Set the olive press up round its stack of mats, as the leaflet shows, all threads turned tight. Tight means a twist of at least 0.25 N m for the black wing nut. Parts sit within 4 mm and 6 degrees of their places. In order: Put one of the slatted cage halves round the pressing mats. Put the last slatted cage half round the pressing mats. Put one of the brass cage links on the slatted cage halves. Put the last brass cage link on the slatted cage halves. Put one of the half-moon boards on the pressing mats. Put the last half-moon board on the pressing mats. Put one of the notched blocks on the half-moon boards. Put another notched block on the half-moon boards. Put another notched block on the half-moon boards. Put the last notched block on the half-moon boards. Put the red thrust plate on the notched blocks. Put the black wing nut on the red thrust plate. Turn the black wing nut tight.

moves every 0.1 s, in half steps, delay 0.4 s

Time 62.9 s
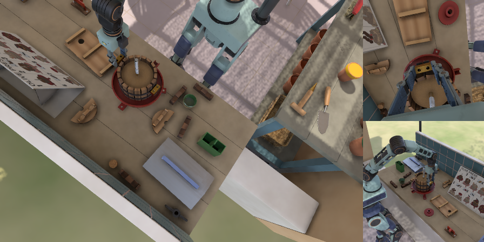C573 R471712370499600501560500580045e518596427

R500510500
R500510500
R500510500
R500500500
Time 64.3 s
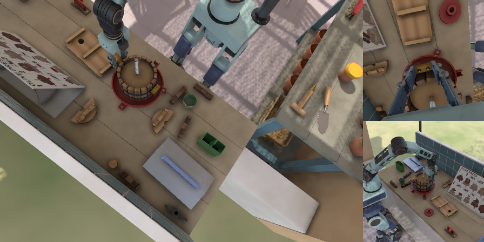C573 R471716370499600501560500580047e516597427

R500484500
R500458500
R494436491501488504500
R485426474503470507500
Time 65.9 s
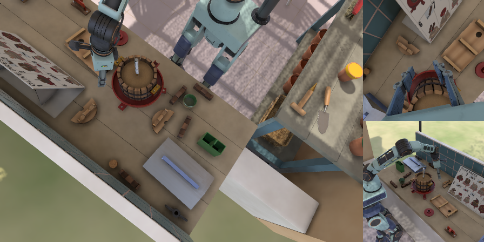C573 R453710344476597490462500593058e510606419

R471558461490460508500
R480552476495480505500
R493534486
R497516495
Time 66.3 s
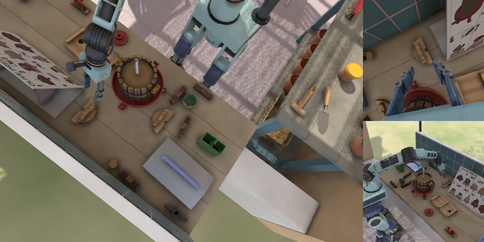C573 R445721332476593473425500566058e501620421

hold
R500500502500500500500
hold
R500500500500500500483
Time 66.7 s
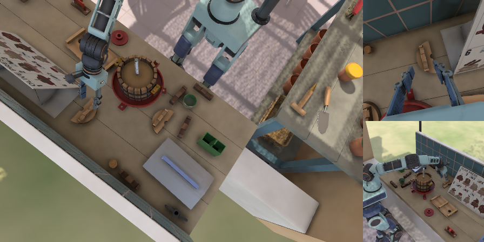C573 R442729329477592469419500559058e498627420

R496514497
R489534492
R485552485
R484560480
R483558482
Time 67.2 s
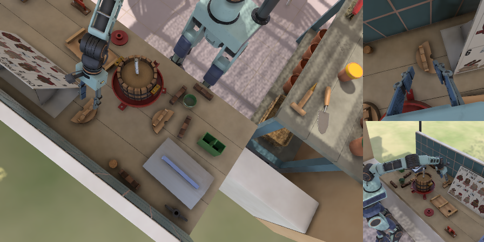C573 R442729329476592469419499559052e497628419

R487548485
R492530490
hold
hold
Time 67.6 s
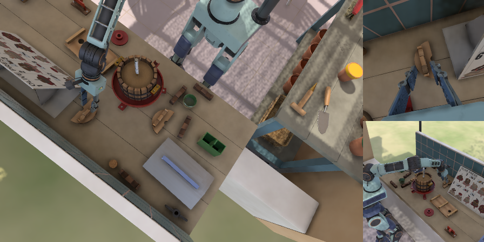C573 R439741325477592469419500559041e495639414

hold
R500500500500500500467
hold
hold
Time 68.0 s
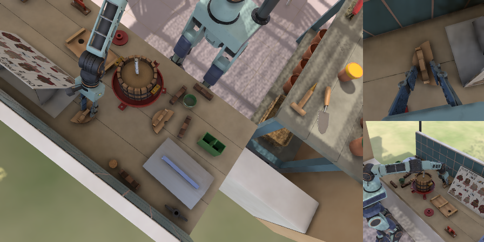C573 R437746324476592469419500559041e494642412

hold
hold
hold
hold
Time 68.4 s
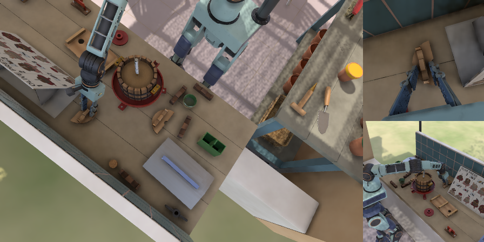C573 R437746324476592469419499559028e494642412

hold
R500494500
R502474500
R506450499
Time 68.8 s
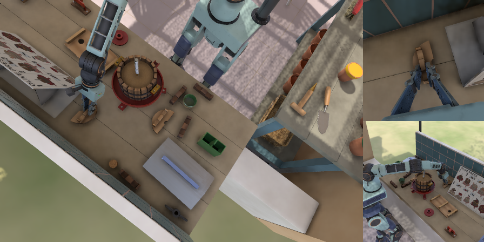C573 R437746323476592469419499559016e495642412

R522424500
R541408500
R553394501
R561394500
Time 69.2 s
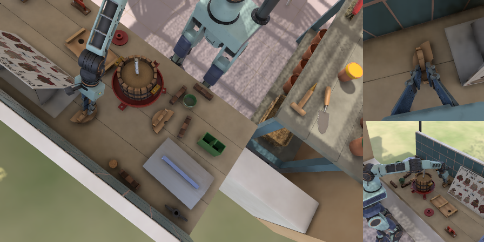C573 R438740323476592469419500559015e495638413

R569398502e533424529
R576404505e539426530
R584416509e545424528
R596428511
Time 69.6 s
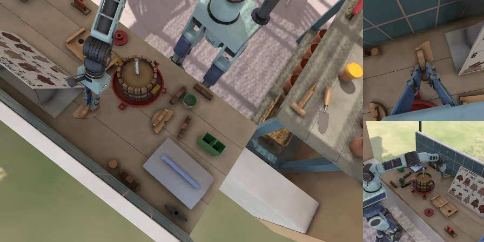C573 R448719324476592469420499559015e501620418

R605448517
R612466523
R613478535
R608486550
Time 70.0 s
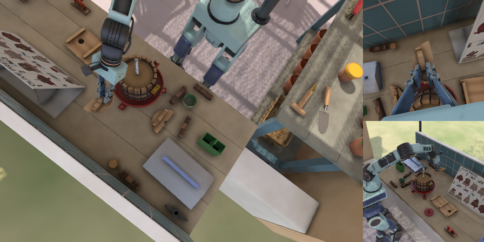C573 R466701325476592469420499559015e511603424

R594490570
R579496581
R554508578
R531518568
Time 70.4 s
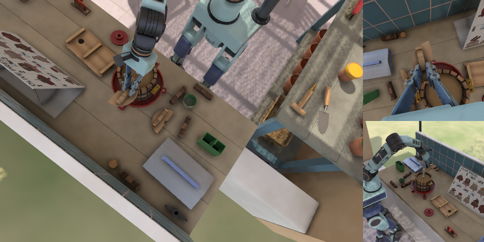C573 R490695333475592468420499559015e526588429

R508526542
R494526521
R493518507
hold
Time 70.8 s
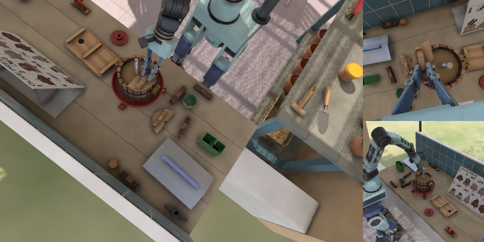C573 R503696349476592469420499559015e540580438

hold
hold
R500500502
R498502502
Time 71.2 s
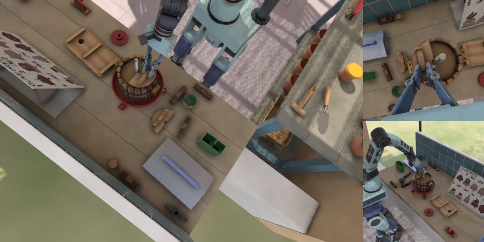C573 R502700352477592469419500559015e539580438

R493502503498500502500
R493504503
R493504503500502502500
R494504501
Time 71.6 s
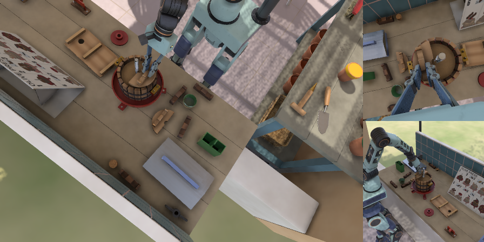C573 R502700352477592469420500559015e539580438

R496504501
R497506504
R500508502
R500510500
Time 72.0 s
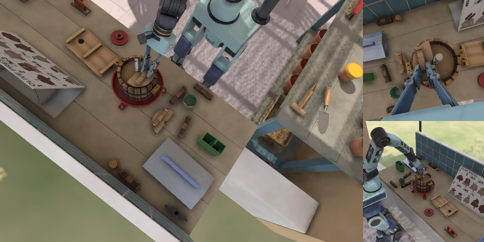C573 R500701353475592468420499560015e539580438

R500510500
R500510500
R500510500
R500510500
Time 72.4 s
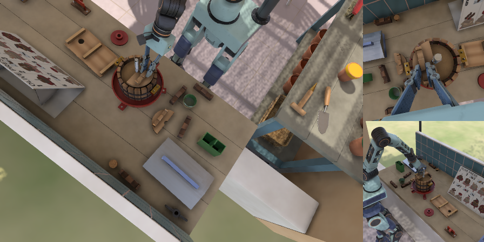C573 R500703353475592468420499560015e539580437

R500508500
R500510500
R500510500
R500510500
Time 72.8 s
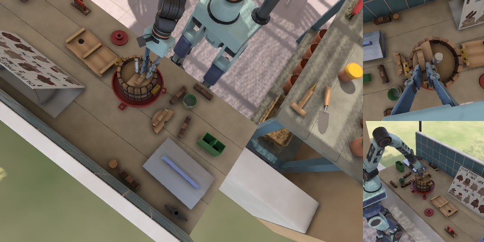C573 R500705353475592468420499560015e538581435

R500508500
R500500500
hold
hold
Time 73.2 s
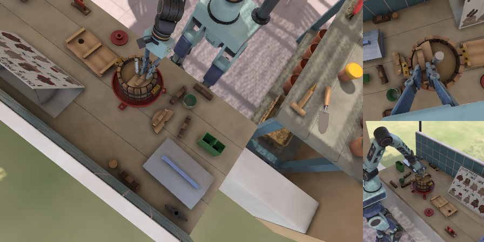C573 R500707353475592468420499560015e537581433

hold
hold
hold
R500500500500500500510
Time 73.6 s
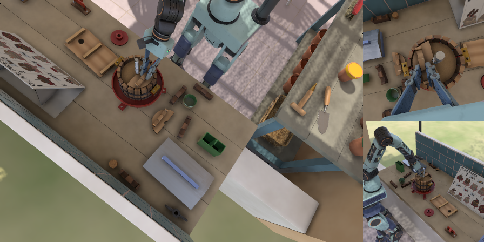C573 R500707353475592468420499560015e537581433

hold
hold
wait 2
R503488505
R506474509
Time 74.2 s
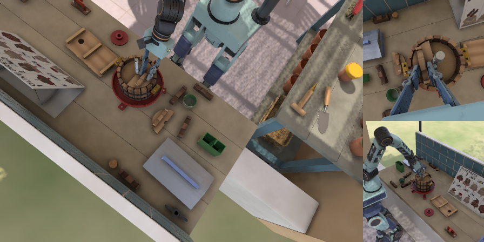C573 R500707353475592468420499560026e537581433

R511460515
R513452517
R511456515
R510466510
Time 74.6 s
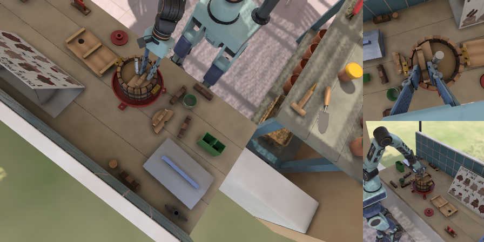C573 R501705354475592469420499560026e539580436

R505482505500500500500
R502494502
R500500500
hold
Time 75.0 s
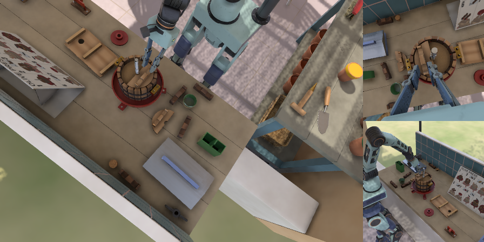C573 R503696357475592469420499560026e545578442

R500500500500500500540
R509504487500506500540
R520510469498512502540
R527514458498524502540e532478421
R528514455498538502540e521486418
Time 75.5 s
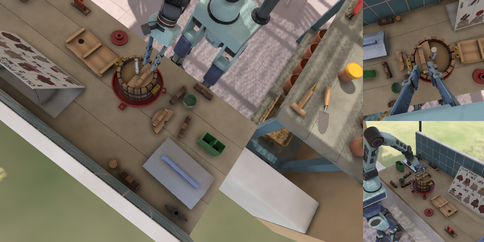C573 R503695357475592469420499560026e546578444

R526514452500548502540e492502427
R524518452500556500540e459520430
R523522447498562500540e445530419
R521522449498562502540e451534410
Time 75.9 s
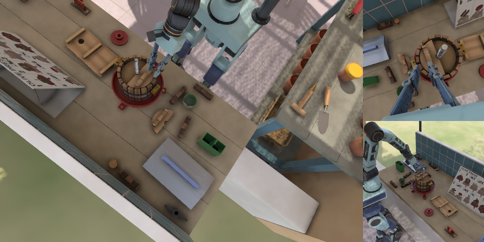C573 R508697349469591472432499573029e551574429

R521520449499562506540
R520520451498564510540
R520522453499562514527
R521524455500560520500
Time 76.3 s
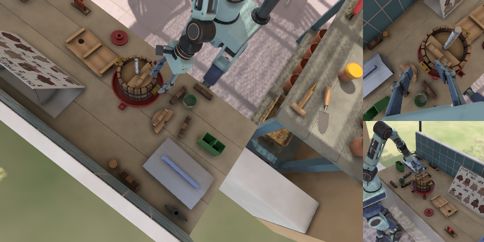C573 R512701339459590488470499595081e541580412

R521528455502558523500
R526532452506558522500
R530540453509554518500
R539558447507546514500
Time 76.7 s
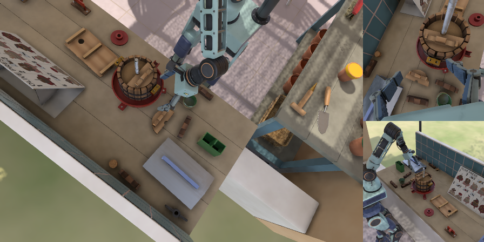C573 R516706328449585509516499599122e538591388

R542572443504532509500
R534580452501514506500
R521578467
R502562488
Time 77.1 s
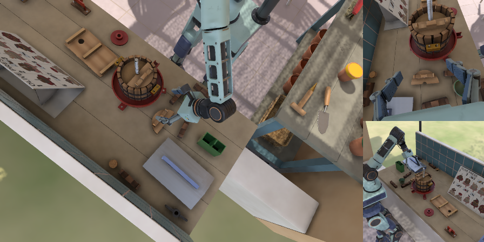C573 R522715317447577535554499584122e542611362

R490540500
R489518504
hold
hold
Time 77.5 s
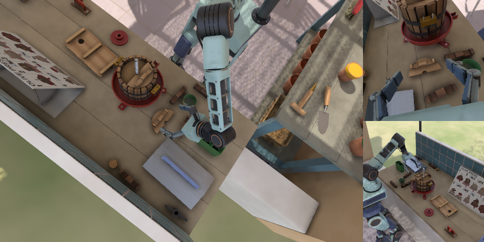C573 R527730310447575540560500580122e546625352

hold
R487516505
R473534513
R463546519
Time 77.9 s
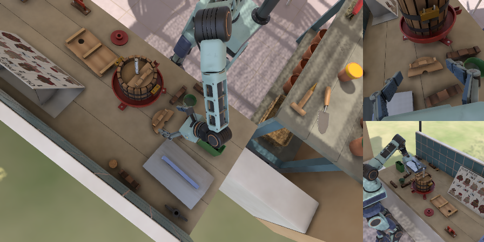C573 R526733311447575539559500580122e545628351

R461548523
R467542522
R476532516
R488518508
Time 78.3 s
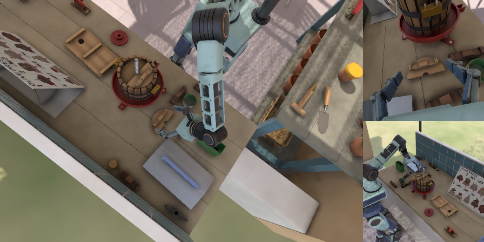C573 R521739313447575539559500581122e543630351

R495506503
hold
hold
R500500500500500500466
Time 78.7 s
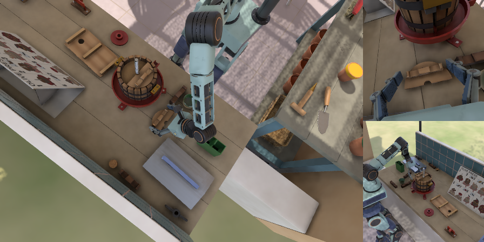C573 R516746317447575539559500581122e540633352

hold
hold
hold
hold
hold
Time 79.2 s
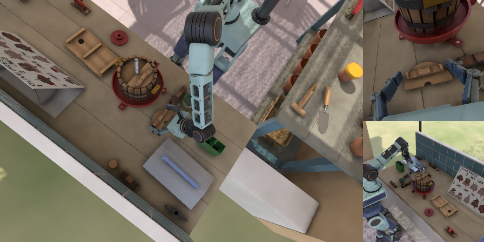C573 R516746317447575539559500581116e540633352

hold
hold
R500496500
R498474500e492484511
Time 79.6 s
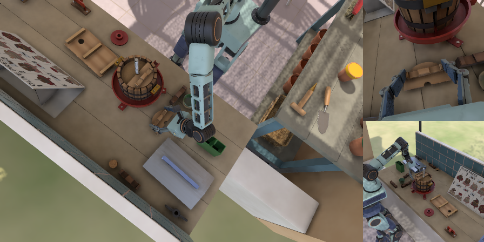C573 R516746317447575539559500581100e540633352

R496446499
R484416501
R473396505
R462384505
R456378505500500500500
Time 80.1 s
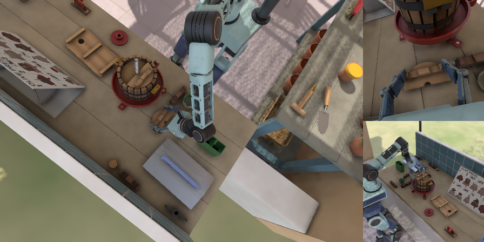C573 R515743317447575539559500581099e539630354

R453380509
R446382516e492442551
R438388524
R432396533
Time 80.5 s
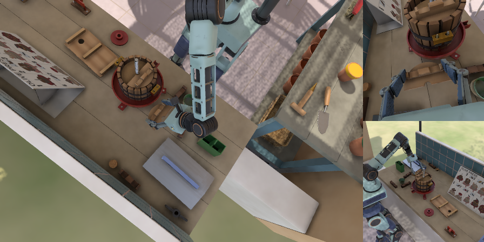C573 R509720318447576538559500581099e538614363

R426404544
R422414554
R418426563
R415434568500502500500
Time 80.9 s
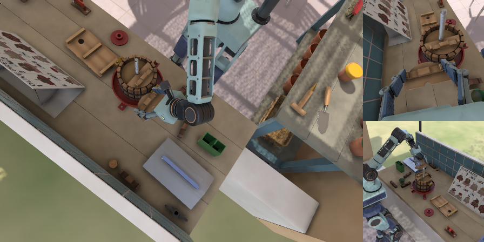C573 R497695322447576538559500581099e536601375

R424454574
R436472577e494474558
R460500576
R488530569
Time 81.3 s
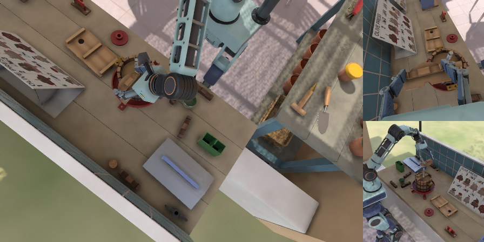C573 R479677335447576539559500581099e535592389

R521562559
R543584551
R551594541
R549590530
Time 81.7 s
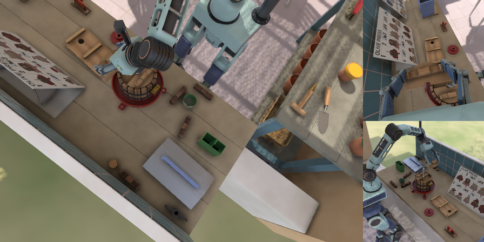C573 R468674351448576539560500580099e535587400

R538572512
R525548499e483520484
R513524495
hold
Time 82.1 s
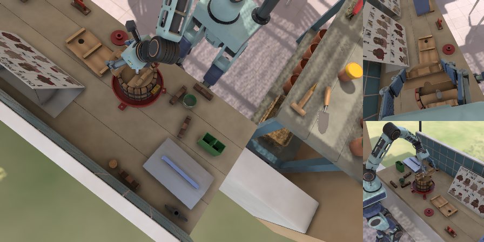C573 R477692362447575539559500580099e536586400

R500498500
hold
hold
hold
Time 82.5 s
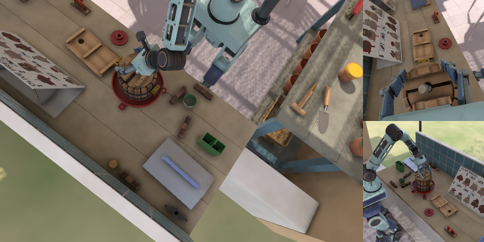C573 R481701362448576539560500580099e533589398

R502500498
R503504496500502502500
R503506495502502502500
R504506493
R503506496
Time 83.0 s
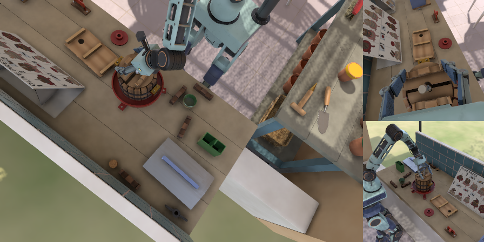C573 R481701362448576539560500580099e534589398

R502508498
R502510500
R500510500
R500510500
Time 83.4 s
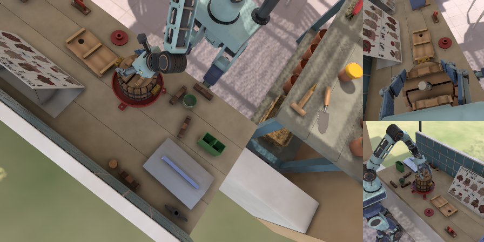C573 R482702361447575540560500580099e533590396

R500510500
R500510500
R500508500
R500508500
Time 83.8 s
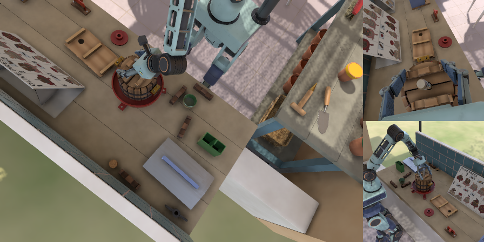C573 R482704361447575540560500580099e532591395

R500510500
R500510500
R500510500
R500500500
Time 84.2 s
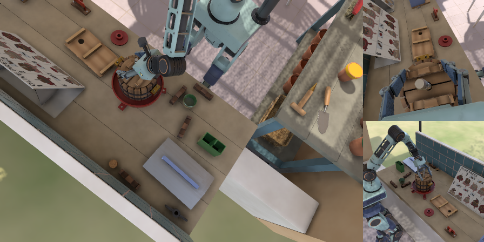C573 R482706361447575540560500580099e531592394

hold
hold
hold
hold
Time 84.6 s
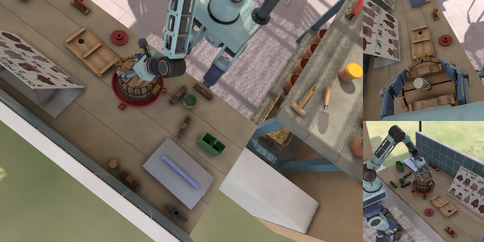C573 R482707361447575540560500580099e531593393

hold
R500500500500500500522
hold
hold
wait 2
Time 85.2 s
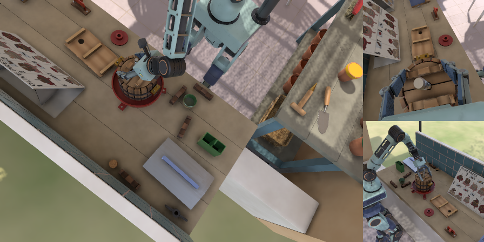C573 R482707361447575540560500580101e531593393

hold
R505494497
R517476487
R529462469
R537460438
